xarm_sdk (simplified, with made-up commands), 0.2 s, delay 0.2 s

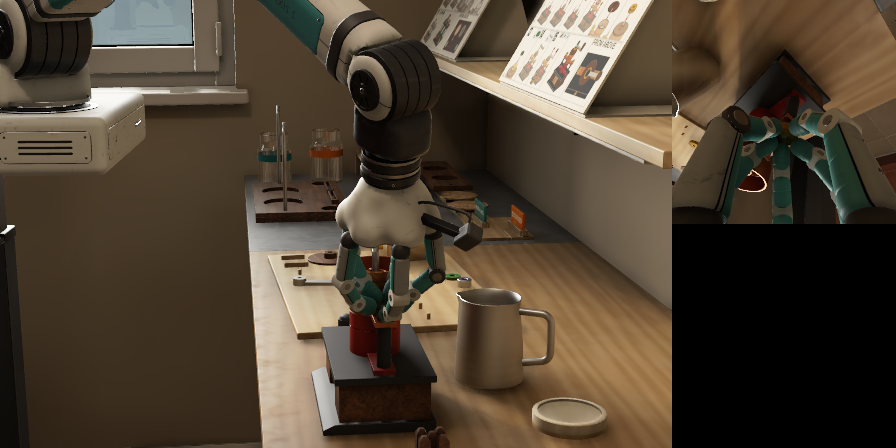R 522 -438 146, -2 29 -96, -100 6 4, 16, tips 0 -17 143, 18 -4 144, 7 15 143, -10 10 143, -13 -6 143. Base. Camera 471 -1559 488, 0 97 -22, 100 0 -1
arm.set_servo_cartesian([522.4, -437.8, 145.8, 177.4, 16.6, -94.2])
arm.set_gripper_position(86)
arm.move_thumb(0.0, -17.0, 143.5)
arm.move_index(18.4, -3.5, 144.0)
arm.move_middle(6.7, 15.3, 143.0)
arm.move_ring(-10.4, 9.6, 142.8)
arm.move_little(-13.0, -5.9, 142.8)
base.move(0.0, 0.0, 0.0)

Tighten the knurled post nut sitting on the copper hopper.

arm.set_servo_cartesian([523.0, -436.5, 144.2, 176.0, 16.3, -99.6])
arm.set_gripper_position(0)
arm.move_thumb(0.0, -1.8, 134.1)
arm.move_index(-6.7, 2.0, 126.8)
arm.move_middle(-4.1, -6.4, 126.3)
arm.move_ring(5.1, -6.8, 126.1)
arm.move_little(7.1, 3.0, 126.8)
